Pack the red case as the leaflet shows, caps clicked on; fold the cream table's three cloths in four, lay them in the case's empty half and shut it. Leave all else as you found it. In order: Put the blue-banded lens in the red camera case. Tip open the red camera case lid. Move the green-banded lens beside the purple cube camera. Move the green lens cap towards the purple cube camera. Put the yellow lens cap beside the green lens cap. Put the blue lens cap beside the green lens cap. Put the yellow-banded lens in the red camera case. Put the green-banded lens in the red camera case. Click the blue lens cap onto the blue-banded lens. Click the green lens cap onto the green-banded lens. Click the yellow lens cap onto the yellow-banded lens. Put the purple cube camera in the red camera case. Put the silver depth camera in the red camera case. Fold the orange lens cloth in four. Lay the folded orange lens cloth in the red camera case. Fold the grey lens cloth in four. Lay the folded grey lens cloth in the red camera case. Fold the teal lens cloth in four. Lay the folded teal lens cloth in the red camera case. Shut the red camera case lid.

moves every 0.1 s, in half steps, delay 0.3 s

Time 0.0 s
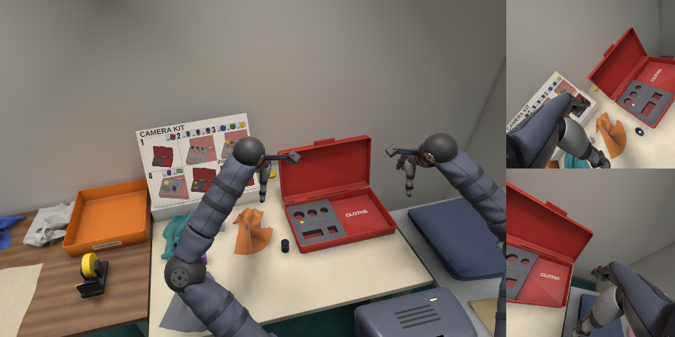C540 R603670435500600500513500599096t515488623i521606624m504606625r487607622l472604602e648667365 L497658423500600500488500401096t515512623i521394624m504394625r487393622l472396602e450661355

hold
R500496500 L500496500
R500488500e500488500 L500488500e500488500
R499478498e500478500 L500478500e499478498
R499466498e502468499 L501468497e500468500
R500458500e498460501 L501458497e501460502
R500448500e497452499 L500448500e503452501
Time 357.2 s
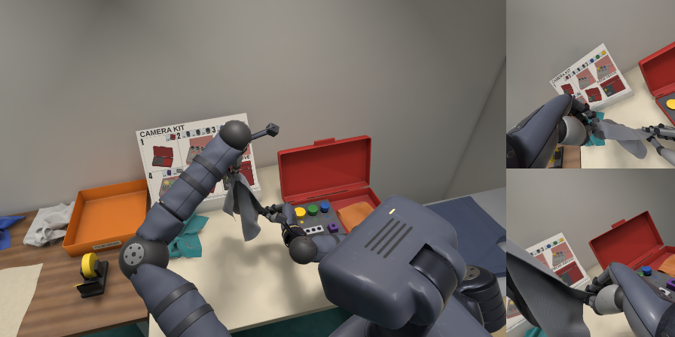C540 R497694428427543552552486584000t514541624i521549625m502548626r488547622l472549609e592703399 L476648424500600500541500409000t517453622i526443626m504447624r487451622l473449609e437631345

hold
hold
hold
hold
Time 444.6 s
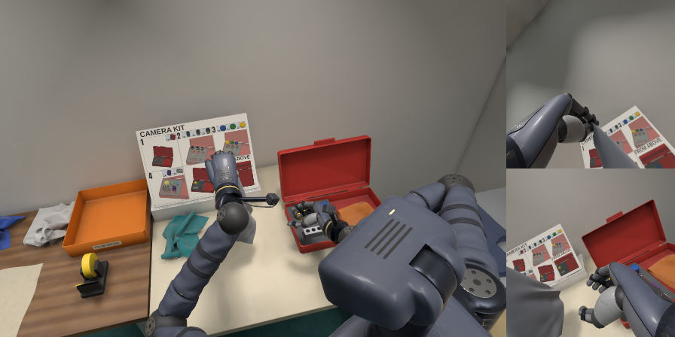C540 R518692420416547527530500595040t515520624i521574625m504575625r487575622l472576610e624660409 L471641428482553583511585448000t513449622i523447627m502451625r487453622l472451609e436690337

hold
hold
L499500498500506500500
L500500496500514500500
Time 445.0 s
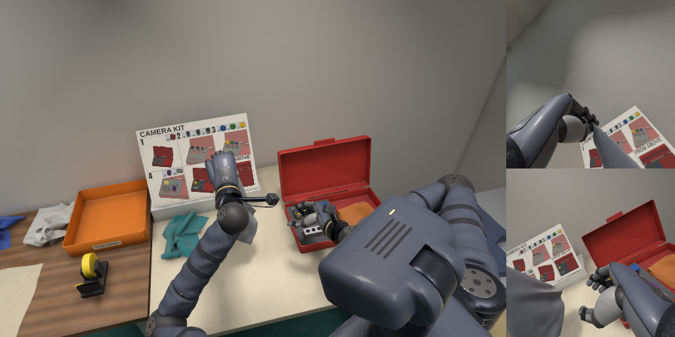C540 R518692420416547527530500595040t515520624i521574625m504575625r487575622l472576610e624660409 L471641428482553583511585448000t513449622i523447627m502451625r487453622l472451609e436690337

L501500493500520500500
L501500493500524500500
L501498493500526500500e468488465
L500498491500526500500
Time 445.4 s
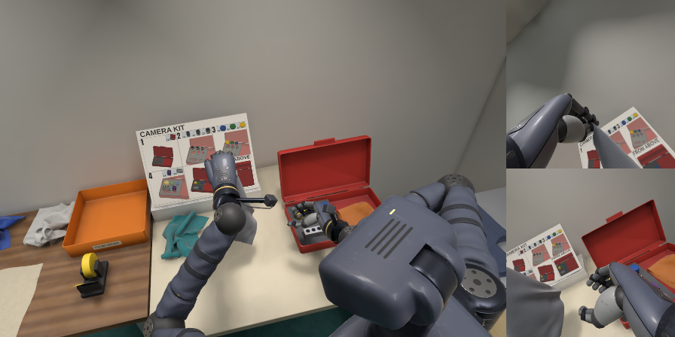C540 R518692420416547527530500595040t515520624i521574625m504575625r487575622l472576610e624660409 L471641427487553584507585447000t513449622i523447626m502451625r487453622l472451609e433690334

L500500491500526500500
L501500493498526501500
L501500493498526501500
L501500493500526500500
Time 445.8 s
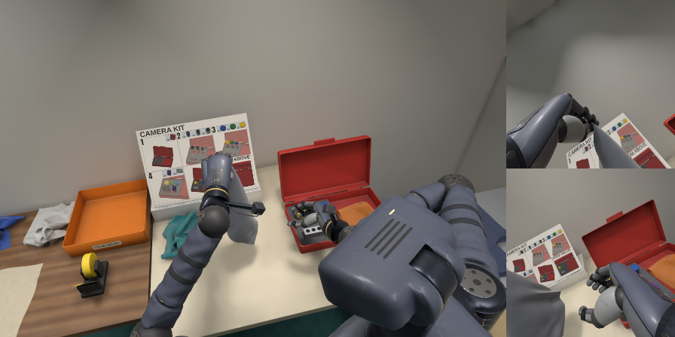C540 R518692420416547527530500595040t515520624i521574625m504575625r487575622l472576610e624660409 L472641426503553585497585447000t513449622i523447626m502451625r487453622l472451609e427688326

L501500493499526498500
L501498493499526498500
L501498493500526500500
L502502495498526501500
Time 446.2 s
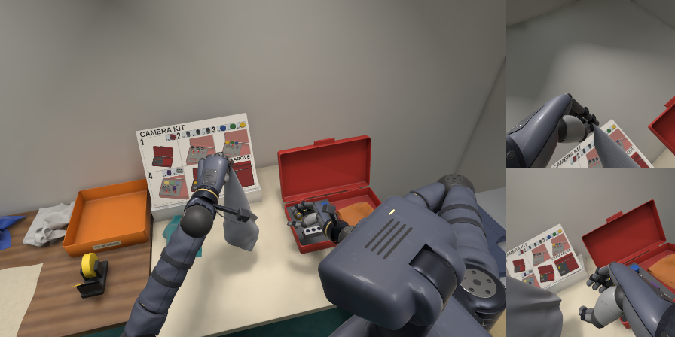C540 R518692420416547527530500595040t515520624i521574625m504575625r487575622l472576610e624660409 L473641424517554583488584447000t512449622i523448626m502450626r487453622l472451609e422685322

L502500495498526501500
L501498493500526500500i496522490
L499498494500526500500
L502500495500526500500
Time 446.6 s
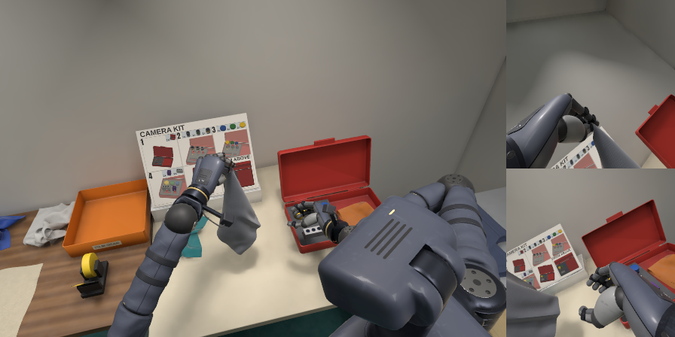C540 R518692420416547527530500595040t515520624i521574625m504575625r487575622l472576610e624660409 L474641423534555577476584451000t512449622i523448626m502450626r487453622l472451609e417676315

L504500495498526501500
L504500495498528501500
L502498495500528500500
L502500495499526498500
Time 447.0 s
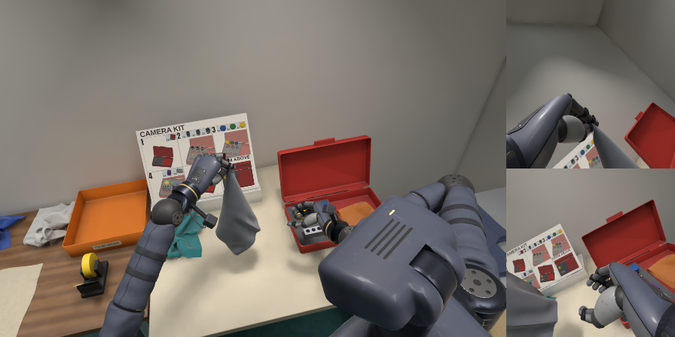C540 R518692420416547527530500595040t515520624i521574625m504575625r487575622l472576610e624660409 L474641421547555569467584456000t512449622i522448626m502450626r487453622l472451609e417677317

L503500494500526500500
L503500494498526501500e515500528
L503498496498526501500i497521490
L503498496500526500500t507476487
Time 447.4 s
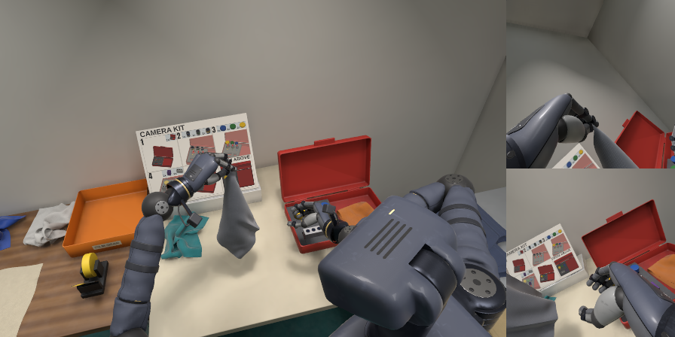C540 R518692420416547527530500595040t515520624i521574625m504575625r487575622l472576610e624660409 L475641420560555558459583463000t511449622i522449626m501449626r487453622l472451609e422681323

L503500496500526500500t507481489m504512494
L503500496498526501500t507481489
L504500495498526501500
L504500495498526501500
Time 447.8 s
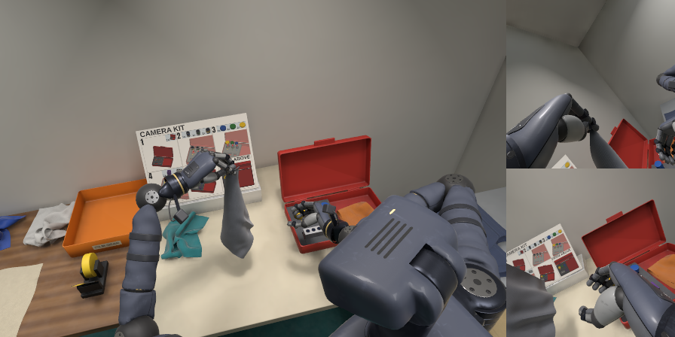C540 R518692420416547527530500595040t515520624i521574625m504575625r487575622l472576610e624660409 L476640418570555545453583471000t512442619i521456623m501449626r487453622l472451609e425680330

L503500496498526501500
L503498496501526502500
L504500495501524502500
L504500495498524501500
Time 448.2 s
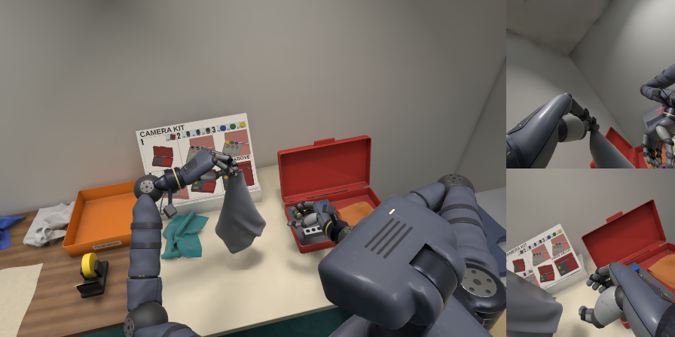C540 R518692420416547527530500595040t515520624i521574625m504575625r487575622l472576610e624660409 L477641417577556530447583480000t515441619i522455624m506448627r487453622l472451609e429677337

L504500495498526501500
L504500495498526501500
L504500495498526501500
L503500496500524500500
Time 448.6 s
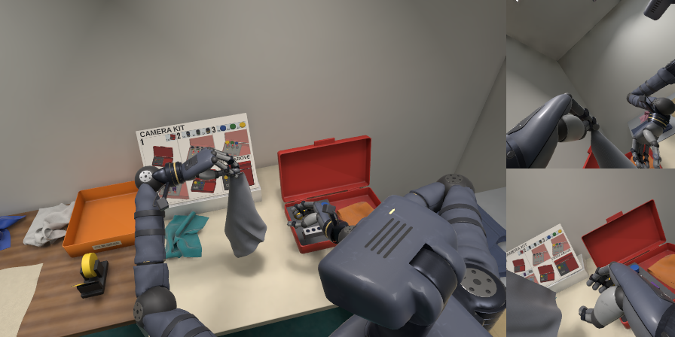C540 R518692420416547527530500595040t515520624i521574625m504575625r487575622l472576610e624660409 L478641415581557515444582490000t515441619i522455624m506448627r487453622l472451609e434673344

L504498498501520502500
L504500498499514503500
hold
hold
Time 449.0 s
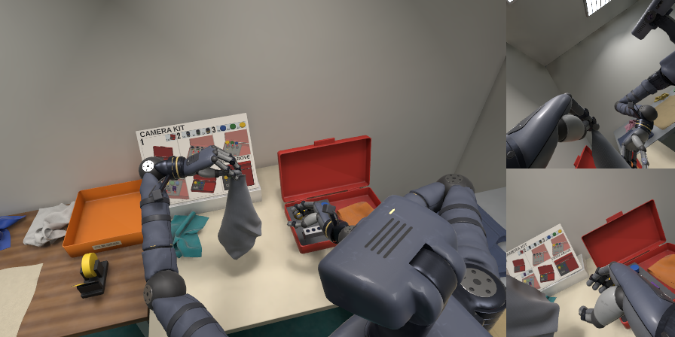C540 R518692420416547527531500595040t515520624i521574625m504575625r487575622l472576610e624660409 L478641414582557501443582499000t515441619i522455624m506448627r487453622l472451609e438669349

hold
hold
hold
hold
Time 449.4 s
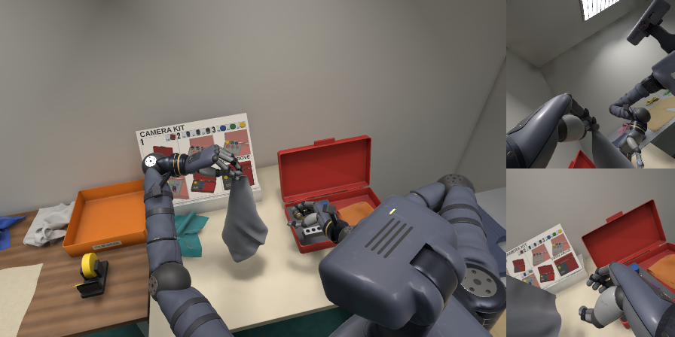C540 R518692420416547527530500595040t515520624i521574625m504575625r487575622l472576610e624660409 L479641413582558496443582503000t515441619i522455624m506448627r487453622l472451609e440667351

hold
hold
hold
hold
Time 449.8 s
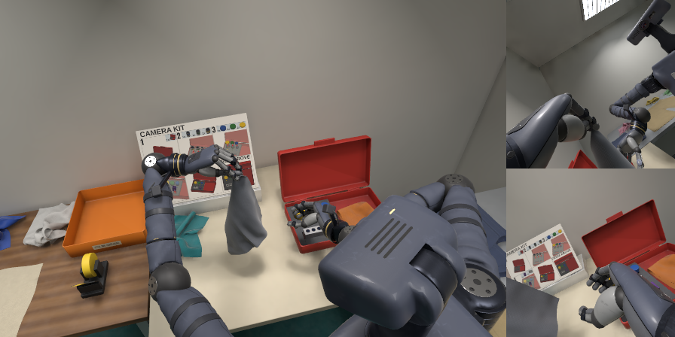C540 R518692420416547527530500595040t515520624i521574625m504575625r487575622l472576610e624660409 L479641413582558496442582503000t515441619i522455624m506448627r487453622l472451609e440667351

hold
hold
hold
hold
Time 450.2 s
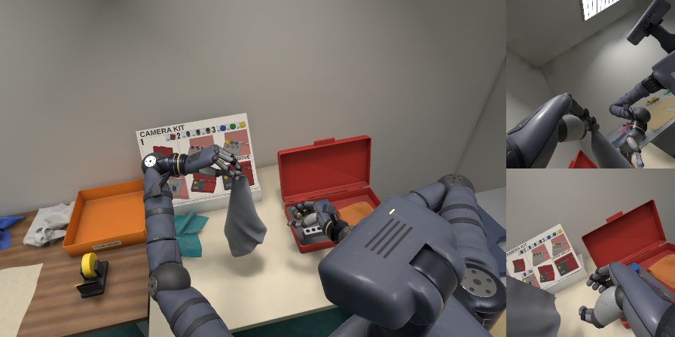C540 R518692420416547527530500595040t515520624i521574625m504575625r487575622l472576610e624660409 L479641413582558496442582503000t515441619i522455624m506448627r487453622l472451609e440667351

hold
hold
hold
hold
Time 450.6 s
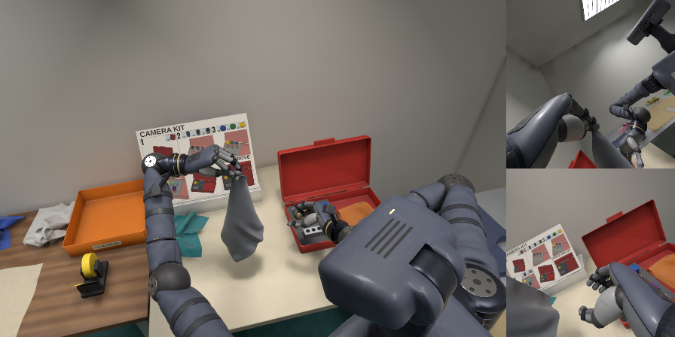C540 R518692420416547527530500595040t515520624i521574625m504575625r487575622l472576610e624660409 L479641413582558496442582503000t515441619i522455624m506448627r487453622l472451609e440667351

hold
hold
hold
hold
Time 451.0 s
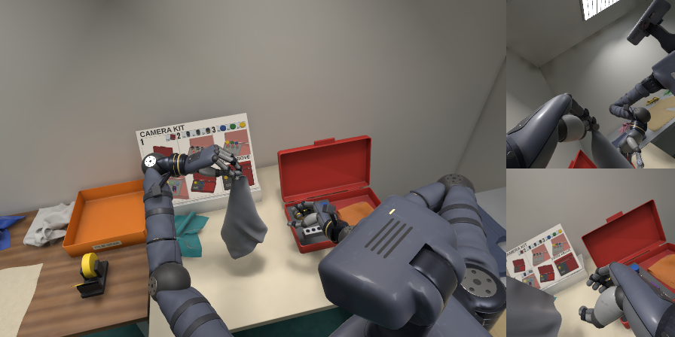C540 R518692420416547527530500595040t515520624i521574625m504575625r487575622l472576610e624660409 L479641413582558496442582503000t515441619i522455624m506448627r487453622l472451609e440667351

hold
hold
hold
hold
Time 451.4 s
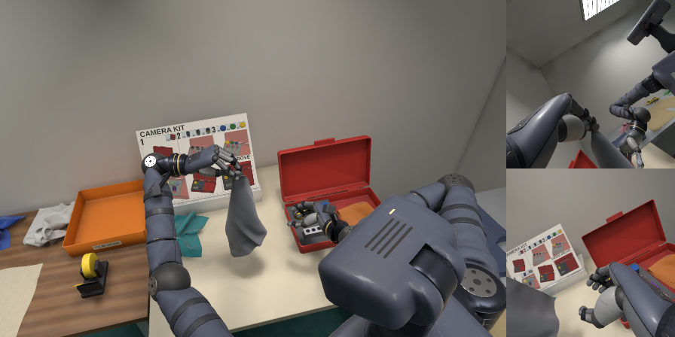C540 R518692420416547527530500595040t515520624i521574625m504575625r487575622l472576610e624660409 L479641413582558496442582503000t515441619i522455624m506448627r487453622l472451609e440667351

hold
hold
hold
hold
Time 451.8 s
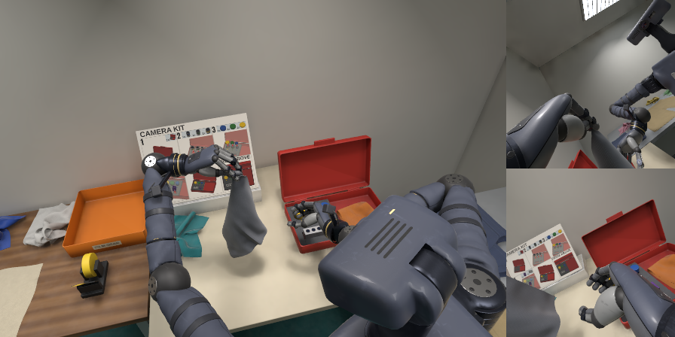C540 R518692420416547527530500595040t515520624i521574625m504575625r487575622l472576610e624660409 L479641413582558496442582503000t515441619i522455624m506448627r487453622l472451609e440667351

hold
hold
hold
hold
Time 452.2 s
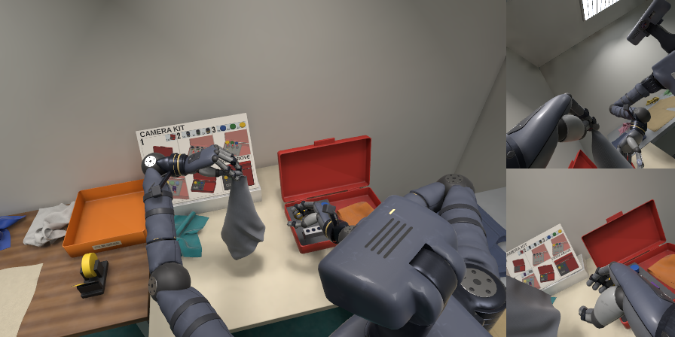C540 R518692420416547527530500595040t515520624i521574625m504575625r487575622l472576610e624660409 L479641413582558496442582503000t515441619i522455624m506448627r487453622l472451609e440667351

hold
hold
hold
hold
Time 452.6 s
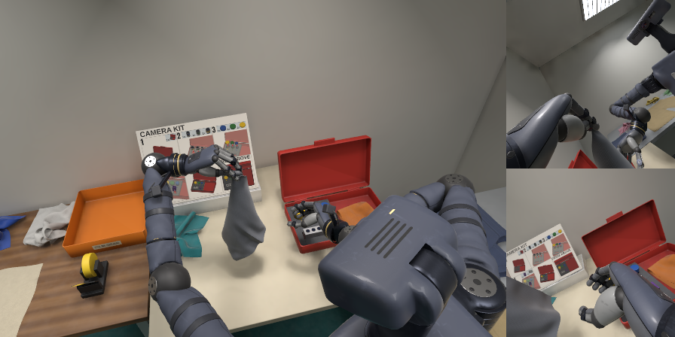C540 R518692420416547527530500595040t515520624i521574625m504575625r487575622l472576610e624660409 L479641413582558496442582503000t515441619i522455624m506448627r487453622l472451609e440667351

hold
hold
hold
hold
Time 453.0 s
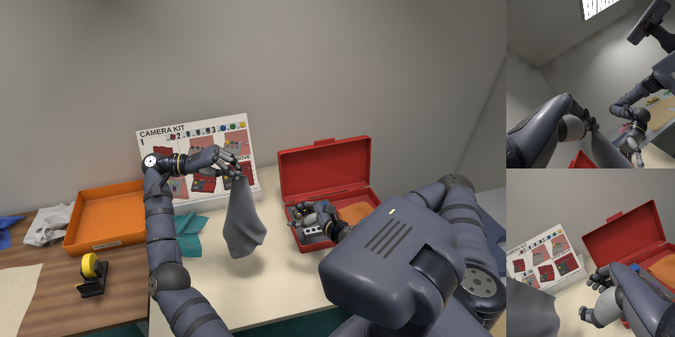C540 R518692420416547527530500595040t515520624i521574625m504575625r487575622l472576610e624660409 L479641413582558496442582503000t515441619i522455624m506448627r487453622l472451609e440667351

hold
hold
hold
hold
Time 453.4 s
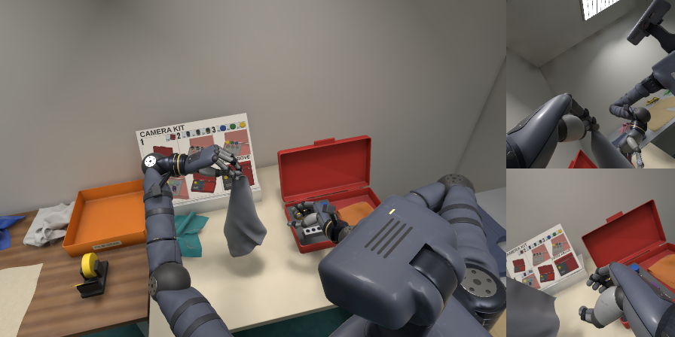C540 R518692420416547527530500595040t515520624i521574625m504575625r487575622l472576610e624660409 L479641413582558496442582503000t515441619i522455624m506448627r487453622l472451609e440667351

hold
hold
hold
hold
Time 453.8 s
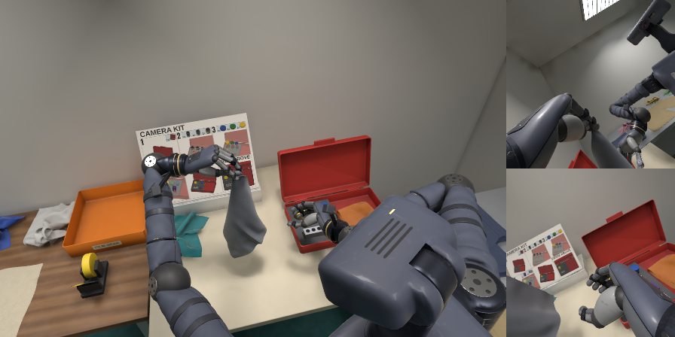C540 R518692420416547527530500595040t515520624i521574625m504575625r487575622l472576610e624660409 L479641413582558496442582503000t515441619i522455624m506448627r487453622l472451609e440667351

hold
hold
hold
hold
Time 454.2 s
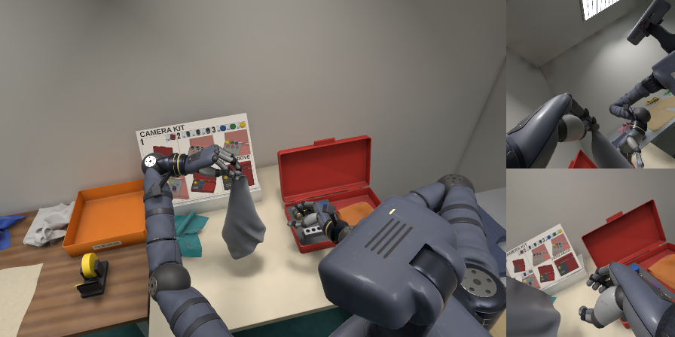C540 R518692420416547527530500595040t515520624i521574625m504575625r487575622l472576610e624660409 L479641413582558496442582503000t515441619i522455624m506448627r487453622l472451609e440667351

hold
hold
hold
hold
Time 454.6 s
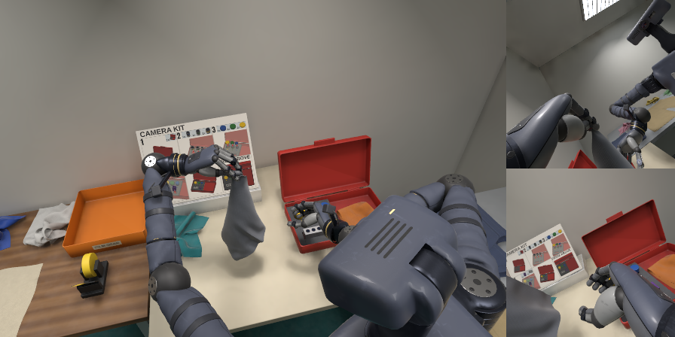C540 R518692420416547527530500595040t515520624i521574625m504575625r487575622l472576610e624660409 L479641413582558496442582503000t515441619i522455624m506448627r487453622l472451609e440667351

hold
hold
hold
hold
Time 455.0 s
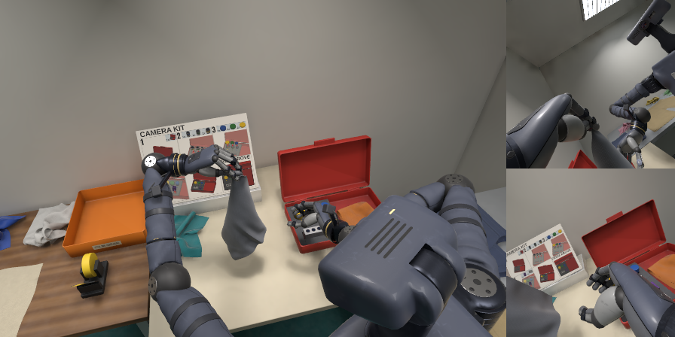C540 R518692420416547527530500595040t515520624i521574625m504575625r487575622l472576610e624660409 L479641413582558496442582503000t515441619i522455624m506448627r487453622l472451609e440667351

hold
hold
hold
hold
